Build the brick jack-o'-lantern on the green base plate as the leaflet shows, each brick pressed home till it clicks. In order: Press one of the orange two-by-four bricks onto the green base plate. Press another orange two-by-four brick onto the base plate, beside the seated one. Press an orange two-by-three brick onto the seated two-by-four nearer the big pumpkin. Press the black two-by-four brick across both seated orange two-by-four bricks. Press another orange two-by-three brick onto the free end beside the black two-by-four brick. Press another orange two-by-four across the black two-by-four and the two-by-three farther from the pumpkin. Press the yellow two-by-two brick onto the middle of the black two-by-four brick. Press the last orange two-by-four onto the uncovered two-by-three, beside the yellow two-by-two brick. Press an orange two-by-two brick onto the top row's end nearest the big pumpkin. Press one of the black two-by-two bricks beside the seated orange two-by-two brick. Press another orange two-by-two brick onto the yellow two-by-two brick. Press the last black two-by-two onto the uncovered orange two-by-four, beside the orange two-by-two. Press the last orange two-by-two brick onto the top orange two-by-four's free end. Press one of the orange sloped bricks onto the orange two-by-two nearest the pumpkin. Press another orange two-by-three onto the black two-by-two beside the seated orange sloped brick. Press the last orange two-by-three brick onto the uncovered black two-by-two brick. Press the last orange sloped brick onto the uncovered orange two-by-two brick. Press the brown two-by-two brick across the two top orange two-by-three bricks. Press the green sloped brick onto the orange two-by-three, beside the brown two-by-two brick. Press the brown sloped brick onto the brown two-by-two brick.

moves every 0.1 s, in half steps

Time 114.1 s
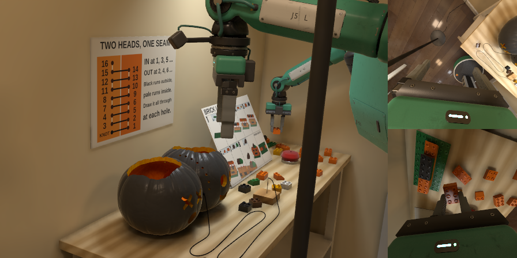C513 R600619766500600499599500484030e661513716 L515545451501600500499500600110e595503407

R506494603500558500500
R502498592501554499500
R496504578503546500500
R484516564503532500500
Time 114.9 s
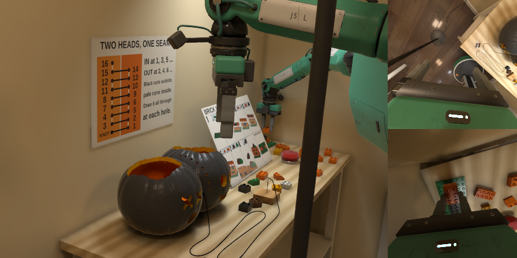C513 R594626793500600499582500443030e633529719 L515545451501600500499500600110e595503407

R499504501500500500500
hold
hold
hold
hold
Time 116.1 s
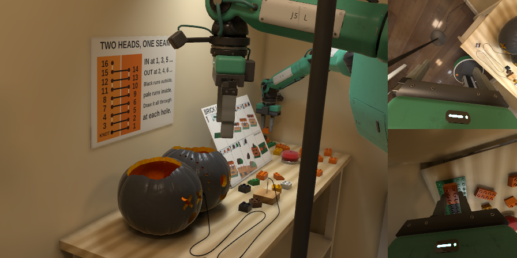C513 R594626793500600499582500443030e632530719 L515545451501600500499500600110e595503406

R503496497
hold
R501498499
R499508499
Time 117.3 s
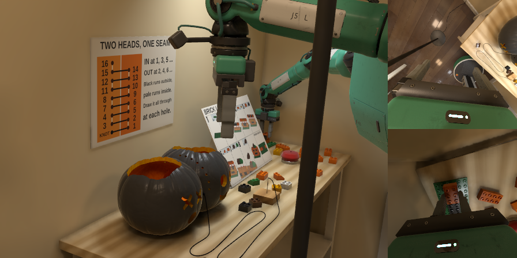C513 R593633792500600499582499443030e628534718 L515545451501600500499500600110e595503407

R501516499
R501524499
R501530499
hold
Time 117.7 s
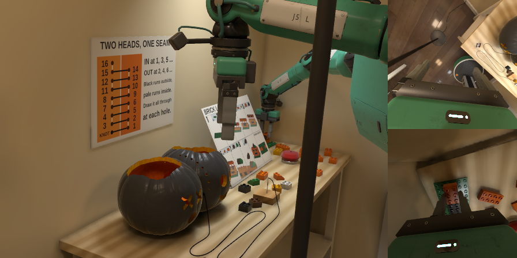C513 R593633792499600500582501443030e627535718 L515546450501600501499499600110e595503406

hold
R500524497
R500518497
hold
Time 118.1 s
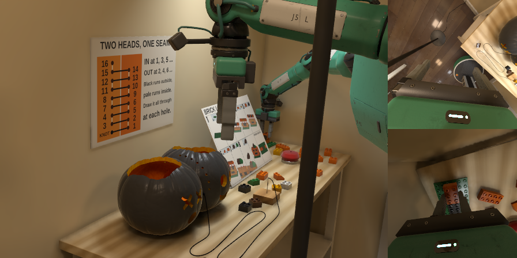C513 R593633792499600500582500443030e627535718 L515546450501600500499500600110e595503407

hold
hold
R501504499
R501494499
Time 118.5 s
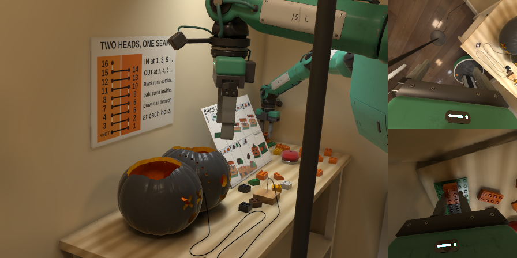C513 R593633792500600500582500443030e628534718 L515545450501600500499500600110e595503407

R501492499
R501492499
R500494497
R500498497
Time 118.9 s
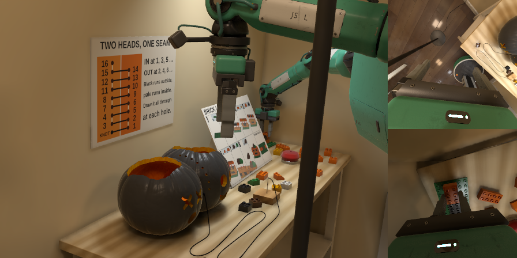C513 R593632792501600499582499443030e628534718 L515545451501600500499500600110e595503407

R501502499
R501506499
R501510499
R501514499
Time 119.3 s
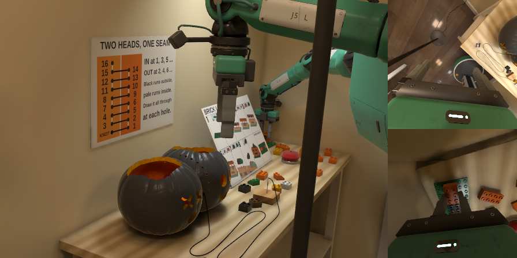C513 R592633792500600499582499443030e627535718 L515545451501600500499500600110e595503407

R501520499
R501524499
R501522499
hold
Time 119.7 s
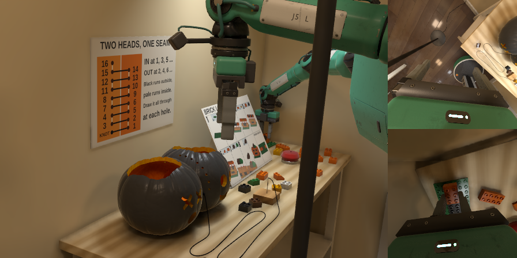C513 R592634792500600500582500443030e626536718 L515545450501600500499500600110e595503406

R501516499
R501510499
hold
hold
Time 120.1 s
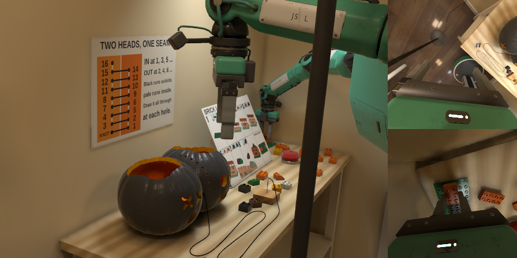C513 R592634792500600500582500443030e627535718 L515545450501600500499500600110e595503407

hold
R501500501500500500500
hold
hold
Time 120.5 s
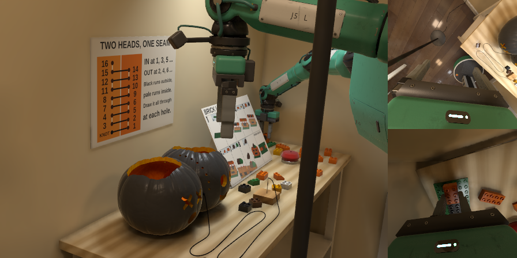C513 R592634792500600500582500443030e627535718 L515545451501600500499500600110e595503407

hold
hold
R501498499
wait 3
R501498499500500500519
hold
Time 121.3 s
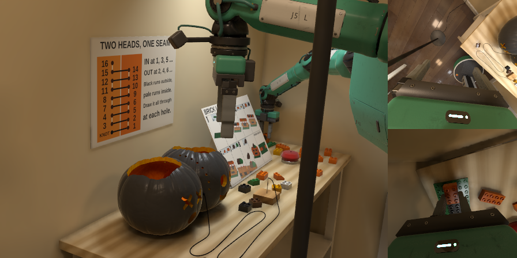C513 R592634793500600500582500443030e627535718 L515545451501600500499500600110e595503407

hold
hold
hold
R501498496
R503496494
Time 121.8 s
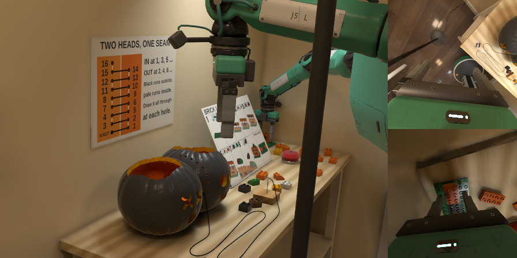C513 R592634792500600500582500443049e627535718 L515545451501600500499500600110e595503406

R504478496
R510458495
R535454483500496500500
R562460470500494500500
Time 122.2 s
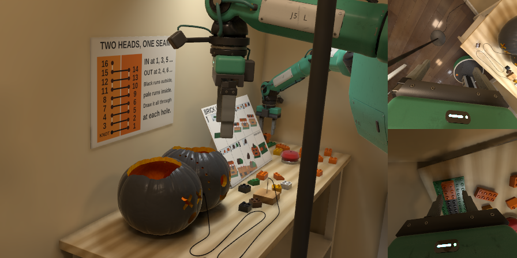C513 R596628791500600500583499444049e635528719 L515545451501600500499500600110e595503406

R580472460499492501500
R590488455499490501500
R593498455500490500500
R590502455500492500500e569460484
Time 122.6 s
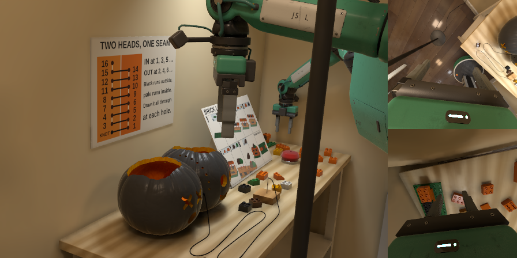C513 R614625782500600500586500450049e653515717 L515545451501600500499500600110e595503407

R590504455499492499500
R593506455499492499500
R593506455500492500500
R593506455500490500500
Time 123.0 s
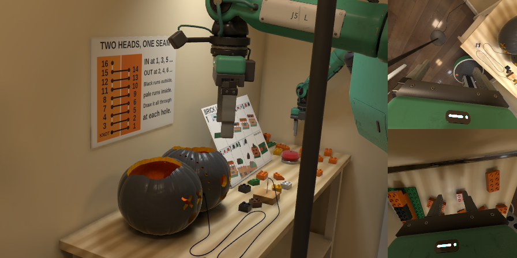C513 R634627772500600500589500455049e666507713 L515545451501600500499500600110e595503407

R590506455500490500500
R587508458499492501500
R582510461499492501500
R571512464500492500500
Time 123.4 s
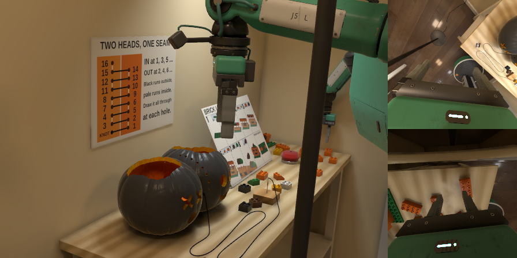C513 R653629763499600500592500462049e678503708 L515545451501600500499500600110e595503407

R554514474500492500500
R537514483500492500500e524506489
R519508491e513506495
R507502495499498499500e501500499
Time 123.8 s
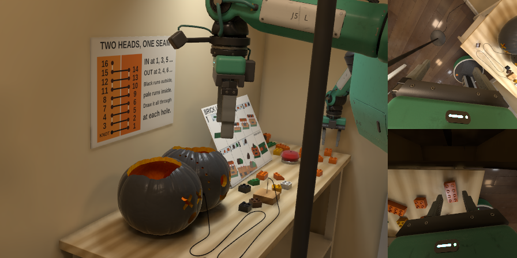C513 R661632759499600500594501466049e683504706 L515545451501600500499500600110e595503407

Re499502501
hold
hold
hold
hold
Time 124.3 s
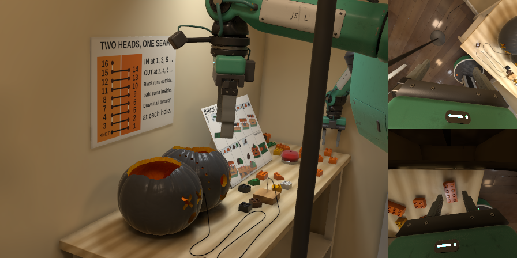C513 R662632759500600500594500467049e683504706 L515545451501600500499500600110e595503407

R500500500
hold
hold
hold
R497510497
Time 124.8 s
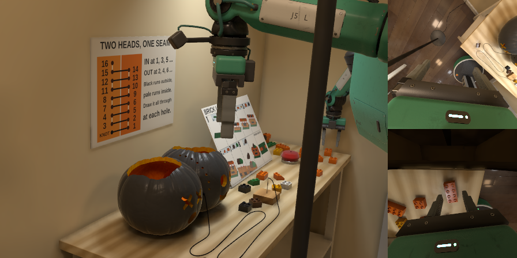C513 R662632759500600500594500467049e683504706 L515545451501600500499500600110e595503407

R491524495
R493532496501502501500
R499530499
R500522500500500500500
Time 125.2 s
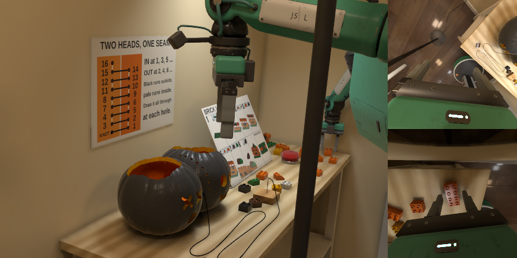C513 R660639758500600500594500466049e680508708 L515545451501600500499500600110e595503407

R501512499
R504504498
hold
hold
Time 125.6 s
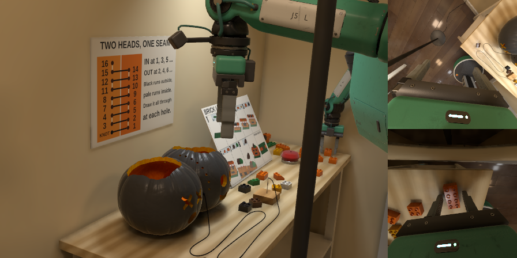C513 R660641758500600500594500466049e680510708 L515545451501600500499500600110e595503407

R500498500500500500460
R500498500500500500460
R501498499500500500460
R501498499500500500490
R501498499500500500490
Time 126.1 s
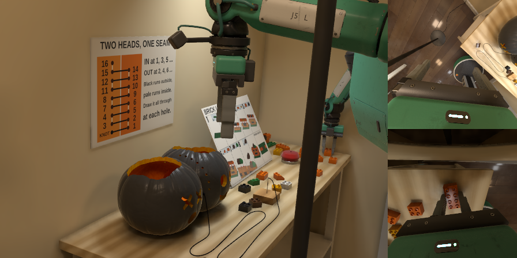C513 R660641758500600500594500466030e680510709 L515545451501600500499500600110e595503407

R501498499500500500490
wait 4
R501492499
R500482500
R496466502
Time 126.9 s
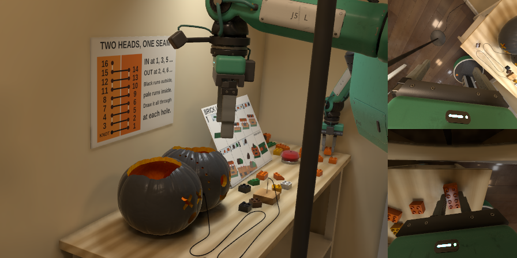C513 R660638759500600500594500466030e680508708 L515545451501600500499500600110e595503407

R486454506
R458450522500504500500
R428452537500508500500
R410466545500510500500
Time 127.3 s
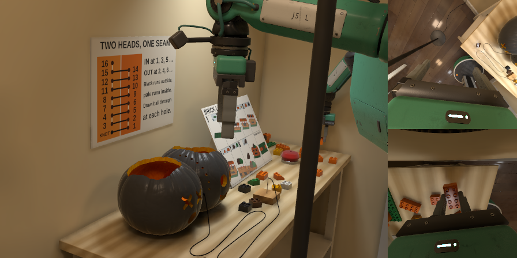C513 R648628764501600500593499462030e676503709 L515545451501600500499500600110e595503407

R404478548499510501500
R403486549500510503500
R404488548501510501500
R404488548500510500500
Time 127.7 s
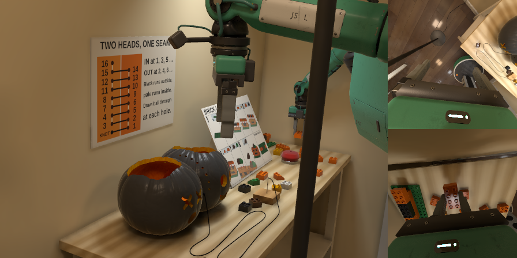C513 R626625775500600499589500455030e664508714 L515545451501600500499500600110e595503407

R404488548500508500500
R404490548500508500500
R407492548501510501500
R413496545501510501500
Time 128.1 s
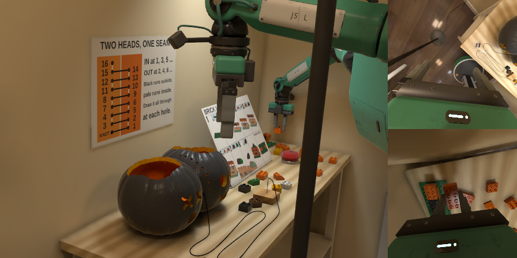C513 R605623786500600498586499449030e648518718 L515545451501600500499500600110e595503407

R422500540500510500500
R442506528500510500500
R461510519501508501500
R483506509
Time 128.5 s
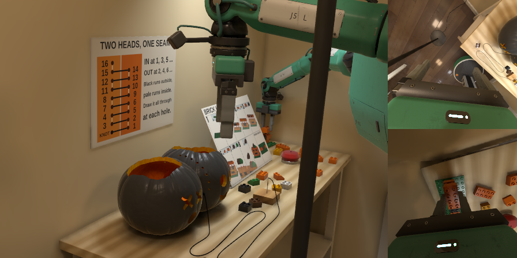C513 R593625792499600498583499444030e633529719 L515545451501600500499500600110e595503407

hold
hold
hold
hold
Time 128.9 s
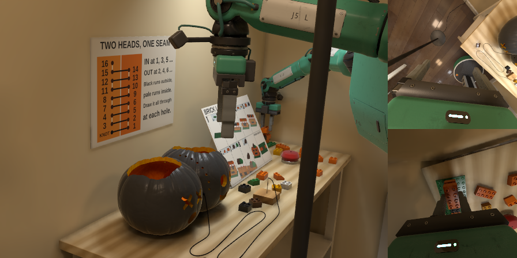C513 R593625792499600498583500444030e632530719 L515545451501600500499500600110e595503406

hold
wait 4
R501496499500502500500
hold
hold
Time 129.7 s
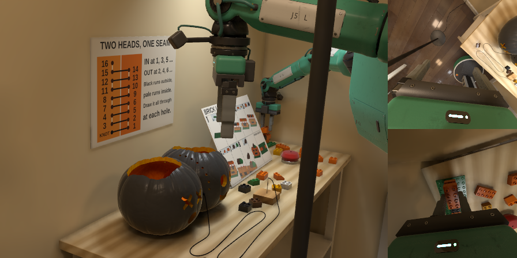C513 R593625793499600498582499443030e632530719 L515545451501600500499500600110e595503406

R500504497501500499500
R499512499
R499512499501500499500
R500506497
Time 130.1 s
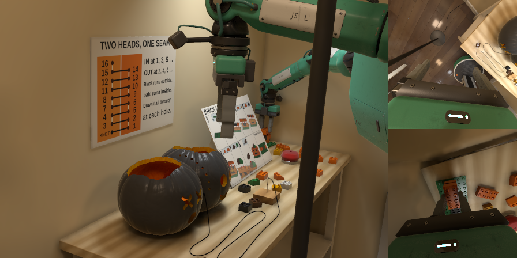C513 R592627793500600499582499443030e631531719 L515545451501600500499500600110e595503406

R501502499
R501504499
R501510499
R501516499
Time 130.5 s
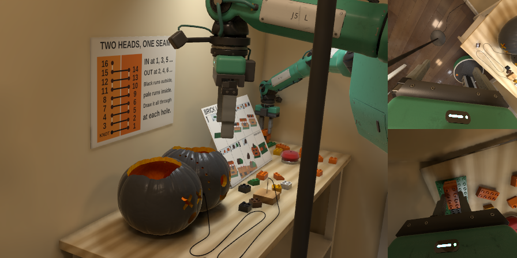C513 R592628793500600499582499443030e630532719 L515545451501600500499500600110e595503406

R501526499
R501534499
R501530499
hold
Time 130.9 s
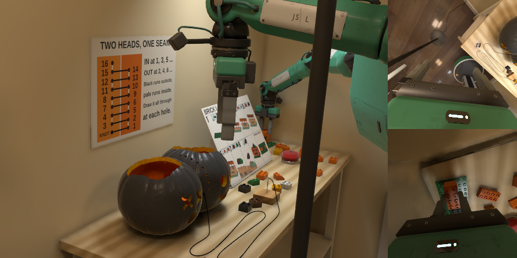C513 R592629793500600500582500443030e628534718 L515546450501600501499499600110e595503406

R501520499
R501510499
R501508499
hold
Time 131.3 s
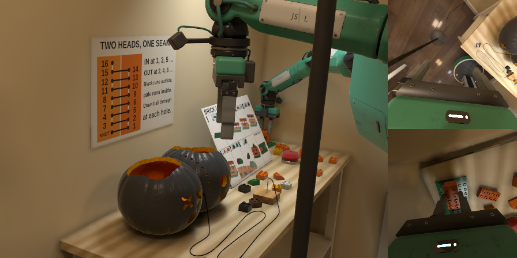C513 R592629793500600500582500443030e630533719 L515545451501600500499500600110e595503407

hold
hold
R501500501500500500500
hold
